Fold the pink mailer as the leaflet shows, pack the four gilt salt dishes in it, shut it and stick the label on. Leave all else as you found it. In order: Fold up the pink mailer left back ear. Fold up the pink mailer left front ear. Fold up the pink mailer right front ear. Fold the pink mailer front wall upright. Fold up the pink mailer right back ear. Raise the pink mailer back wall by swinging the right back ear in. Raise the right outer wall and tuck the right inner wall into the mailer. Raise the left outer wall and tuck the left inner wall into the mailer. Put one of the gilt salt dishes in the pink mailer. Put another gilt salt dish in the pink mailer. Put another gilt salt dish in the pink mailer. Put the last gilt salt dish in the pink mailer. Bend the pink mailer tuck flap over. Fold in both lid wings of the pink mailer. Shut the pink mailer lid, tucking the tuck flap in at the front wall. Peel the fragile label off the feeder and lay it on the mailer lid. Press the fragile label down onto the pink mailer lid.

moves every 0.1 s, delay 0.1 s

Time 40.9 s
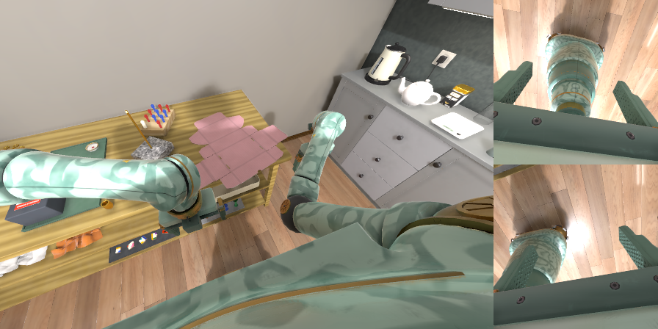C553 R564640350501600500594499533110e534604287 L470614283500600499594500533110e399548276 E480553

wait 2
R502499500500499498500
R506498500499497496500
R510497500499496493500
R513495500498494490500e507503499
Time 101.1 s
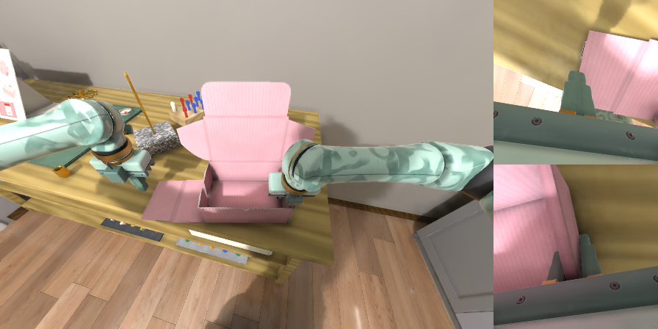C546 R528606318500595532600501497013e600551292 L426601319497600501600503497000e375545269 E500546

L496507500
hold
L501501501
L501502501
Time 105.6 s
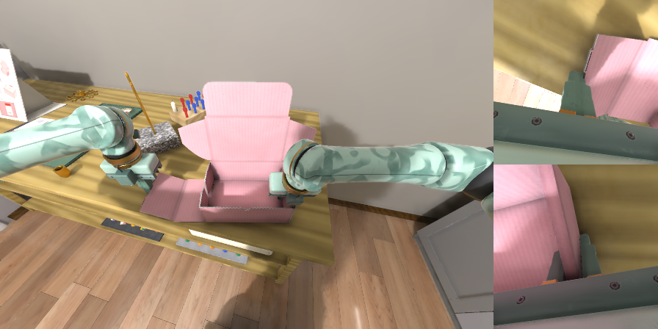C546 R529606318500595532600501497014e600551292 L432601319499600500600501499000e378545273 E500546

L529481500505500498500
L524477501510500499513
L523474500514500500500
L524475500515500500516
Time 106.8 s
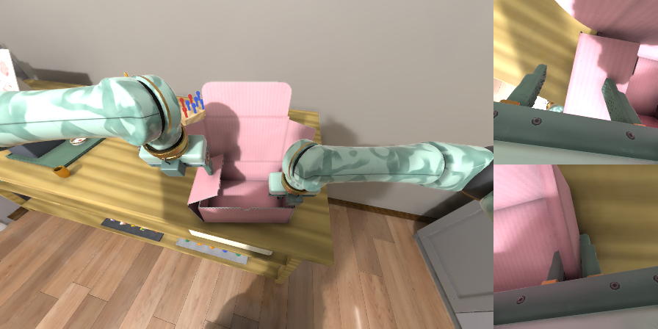C546 R529606318500595532600501498013e600551292 L469580318500594534600500499076e397531290 E500546

L517520501e515516510
L505522501
L499522501
L498521501500500499493
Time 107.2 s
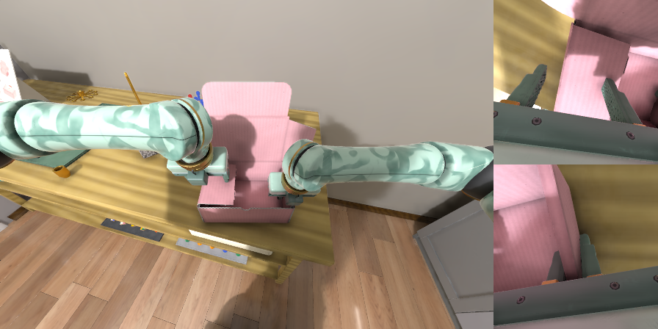C546 R529606318500595532600501497013e600551292 L477588318500594534600500499075e404537295 E500546

L497519500
L496518500500501500485
L495517501
L493516501499500501487
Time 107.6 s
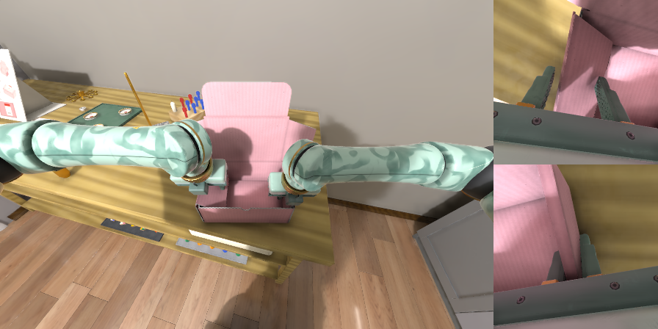C546 R528606318500595532600501498013e600551292 L476596318501594534600500499053e403543294 E500546

L493515501
L494514501500500500487
L496515501
L497514501500500501492
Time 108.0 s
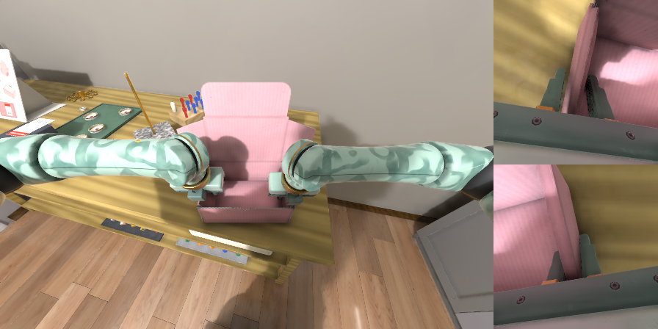C546 R528606318500595532600501498013e600551292 L473603318501594534600499499028e400548292 E500546

L499513501
L499512501
L499512501
L499510502500500500488
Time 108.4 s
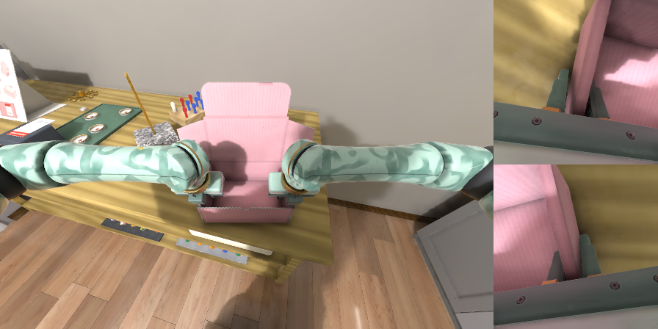C546 R528606319500595532600501497013e600551292 L473606318501594534600500499020e400550293 E500546

L499509502
hold
hold
L499509502501500500497
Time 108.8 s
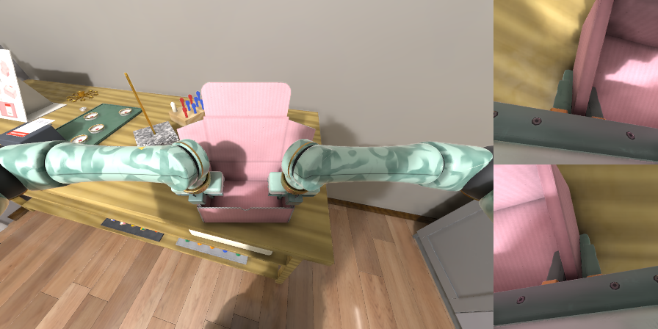C546 R528606319500595532600501497013e599551292 L473606318501594533600500499010e400550293 E500546

hold
hold
L499514503
L499519504
L499520504
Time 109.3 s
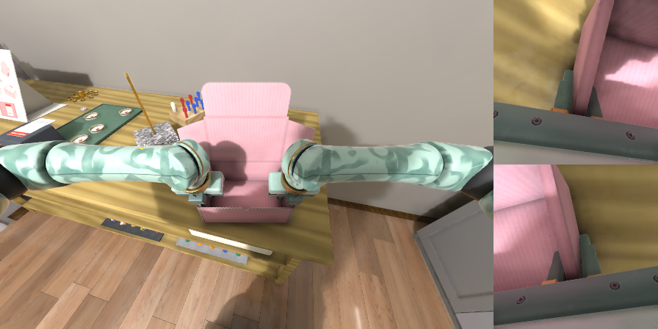C546 R528606319500595532600501497013e599551293 L473606319500594533600500499009e400550293 E500546

L499520504501500500504
hold
hold
hold
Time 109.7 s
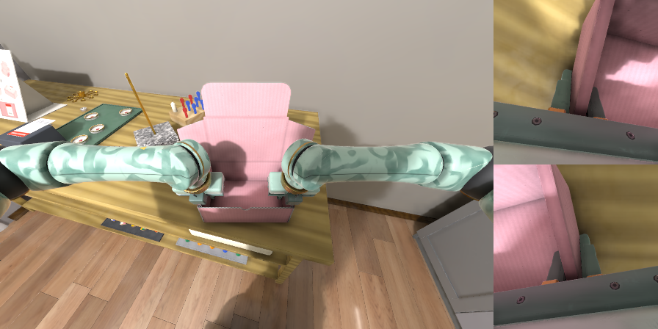C546 R528606319500595532600501497013e599551293 L473607318501595531600500499013e401550293 E500546

hold
hold
hold
R500503503 L498507505
R500498503503500499513 L498499504504500501513
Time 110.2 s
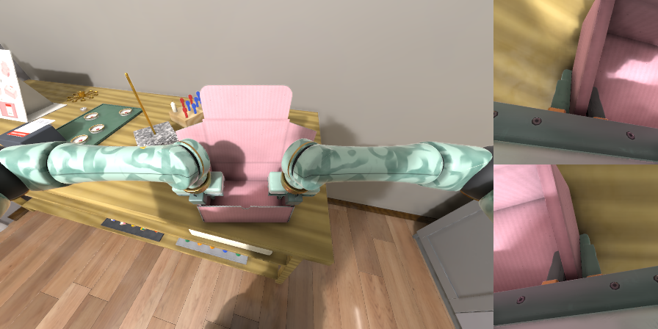C546 R528606319500595532600501497013e599551293 L473607318501595531600499499013e401550293 E500546

R500497504 L499498504
L500499502503500500500
L500500500
R500497500 L500497500
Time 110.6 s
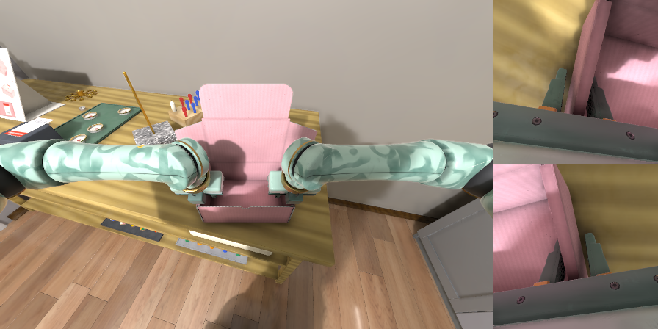C546 R528605319501594534600500497026e599550292 L473605318500594533600500499026e400549292 E500546

R500480499 L500480500
R501461499499499500500 L500461499500500500500
R501452498496498500500 L500453498496500500500
R503455496491499500500 L499454496491500500500
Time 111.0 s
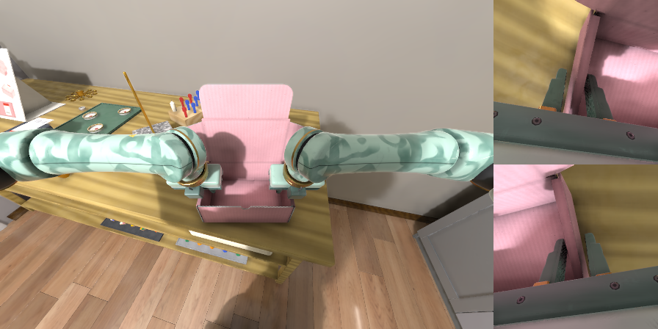C546 R529596318501594534600500498026e600543292 L473597318500594533600500499026e400543292 E500546

R511464488489500500500 L490463488489500500500
R520473478488500500500e518481487 L480473478488500500500
R527483470488500499500e523489483 L472484469488500500500
R532492466488500499500 L468492466488500501500
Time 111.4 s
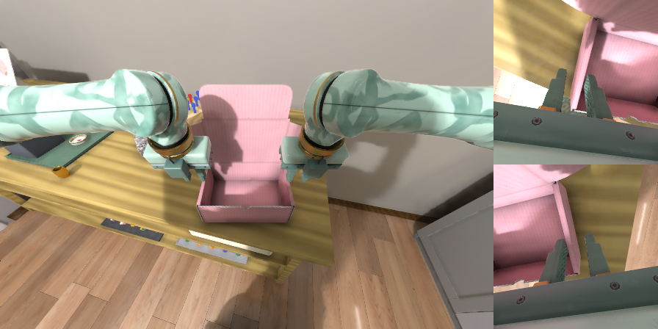C546 R533579313499598519600501499026e604531289 L468580313501598519600500499026e396530289 E500546

R534496465488500499500 L467496465488500501500e472499476
R531497467488500500500 L469497467488500500500
R519499479492500500500 L480498479492500500500
R507500493
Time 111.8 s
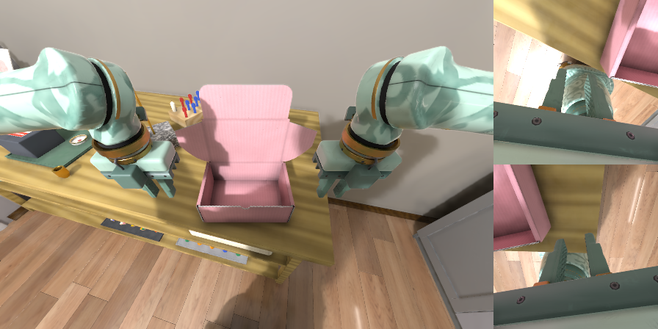C546 R546576299499600503600501499026e616529279 L454577299501600502600499499026e384528278 E500546

hold
hold
hold
hold
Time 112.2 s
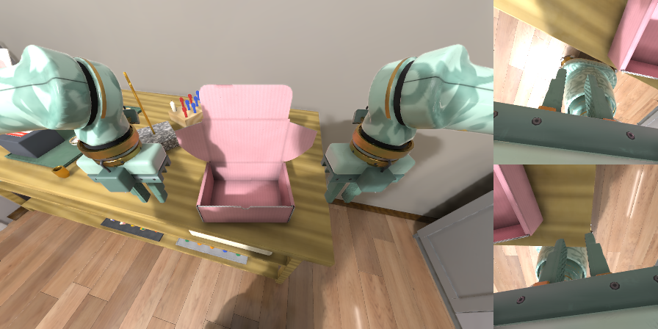C546 R548576297499600500600501499026e617528277 L453577297500600500600500499026e383528277 E500546

L500501499
hold
hold
R500500499 L500500499
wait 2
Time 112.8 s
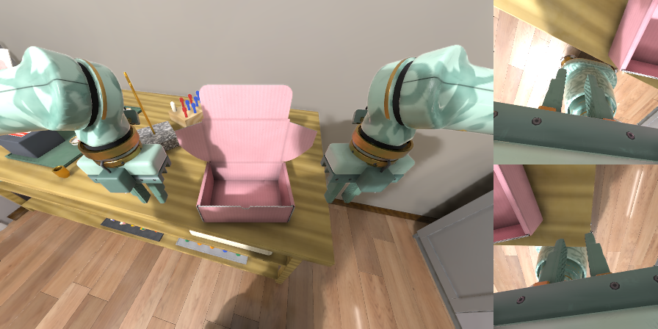C546 R548576297500600500600500499026e617528277 L453577297500600499600500499026e383528277 E500546

B500501499
B499506495
B498512489
B497518482
B497523476
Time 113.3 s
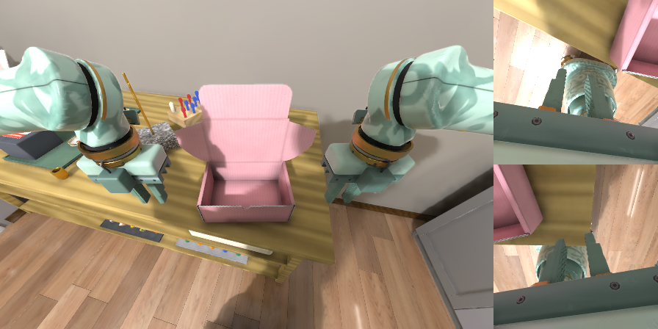C546 R548576297499600500600501499026e617529276 L453577297500600499600500499026e382528278 E500546

B496529471
B495535466
B495540461
B495544456
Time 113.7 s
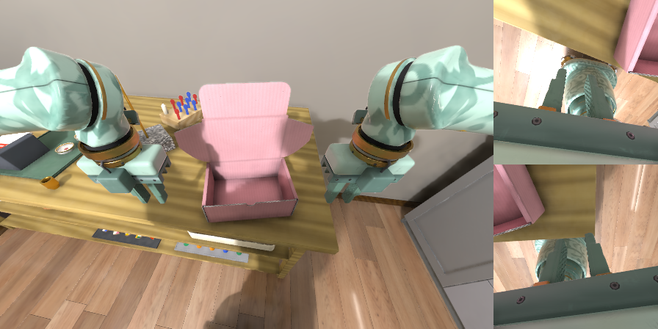C546 R548577297499600500600501499026e617529277 L453577296500600499600500499026e383528277 E500546

B494548452
B493552448
L499499499 B493555446
B493558443
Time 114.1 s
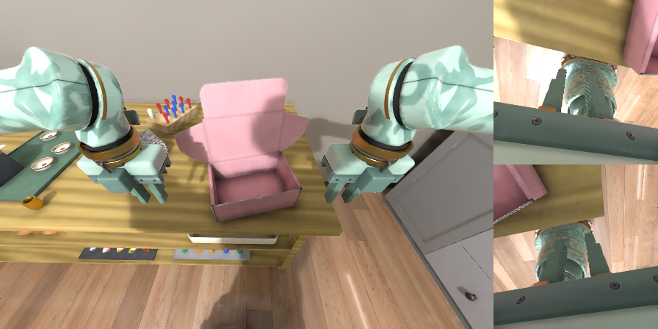C546 R548576297499600500600501499026e617529277 L453577297500600499600500499026e383528277 E500546

B494560441
B494561440
B493562439
B493562439
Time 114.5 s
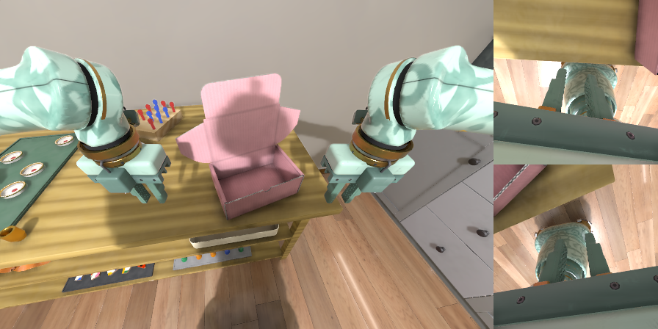C546 R548576297499600500600501499026e617529277 L453577297500600499600500499026e383528277 E500546

B493562439
B493560440
B493559441
B493556445
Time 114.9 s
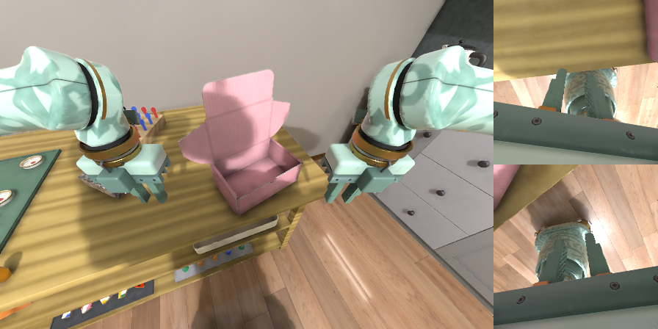C546 R548576297500600500600500499026e617529277 L453577297500600499600500499026e383528277 E500546

B494553448
B494550451
B494546454
B495542458
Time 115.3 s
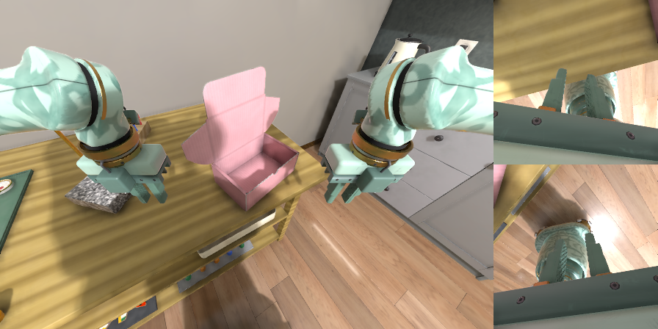C546 R548577297500600500600500499026e616529275 L453577297500600499600500499026e382528279 E500546

B495537463
B495532468
B496527474
B497521480
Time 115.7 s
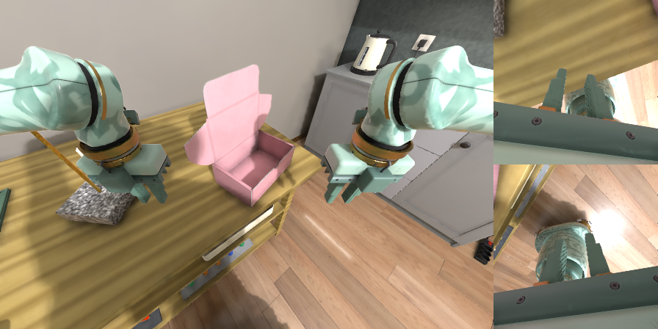C546 R548576297500600500600500499026e618529277 L453577297500600499600500499026e383528277 E500546

B498514486
B499508491
hold
hold
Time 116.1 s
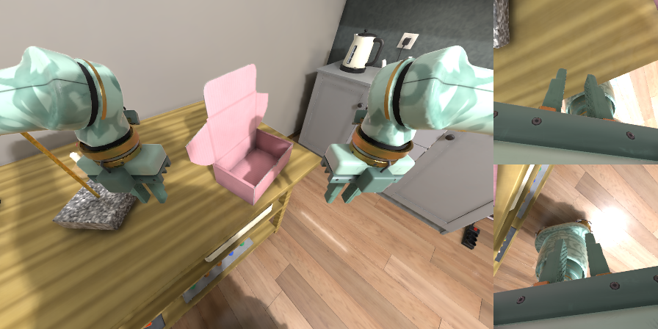C546 R548576297500600500600500499026e617529277 L453577297500600499600500499026e383528277 E500546

L478503501500496500504
L456506501500492500508
L447506496500491500500
L448505491500491500504
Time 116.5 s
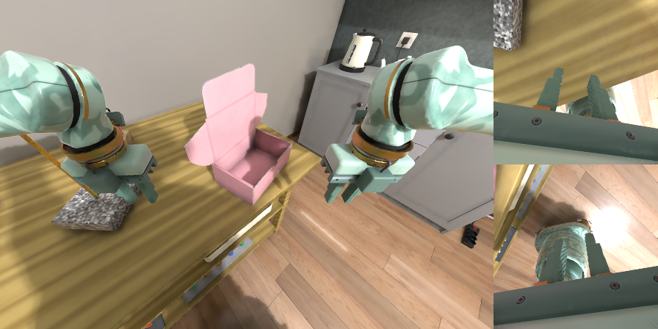C546 R548577297499600500600501499026e617529277 L443578297501600499600499505034e376530269 E500546

L450502487500490501500
L450500483500490501504
L450500481500491501500
L450500480500491501504
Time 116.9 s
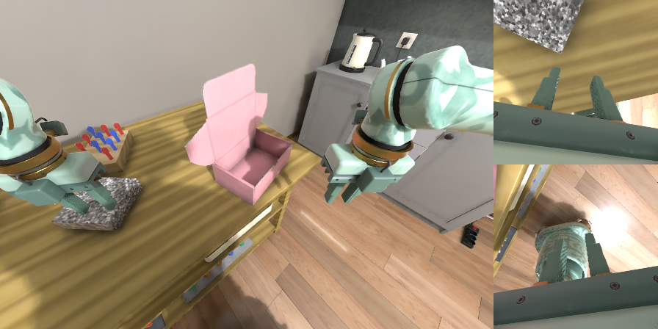C546 R548577297499600500600501499026e617529277 L421580292501600500598499519042e365535247 E500546

L451500480500491501500
L451500480500490500504
L451499481500490500500
L450499480499491501504
